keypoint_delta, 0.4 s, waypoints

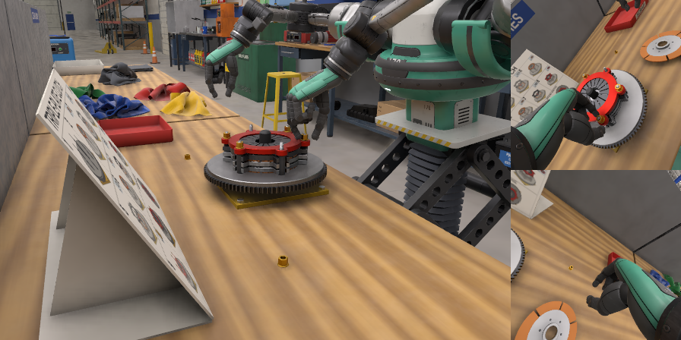R -91 181 1161, 1 100 0, -98 1 -21, 9, tips 15 29 125, 15 64 126, 6 43 74, -10 40 66, -22 39 60. L 103 222 876, 1 100 1, 99 -1 -14, 9, tips 15 -29 125, 15 -64 126, 7 -43 73, -10 -39 64, -21 -38 57. Base. Camera 342, 0 32 95, 100 1 0

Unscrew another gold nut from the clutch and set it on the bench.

R500500500504501501495501499t500500500i500500500m500500499r500500500l500500500 L499500499487500490509499515t500500500i499501500m499500501r500499501l500500502 B500500500
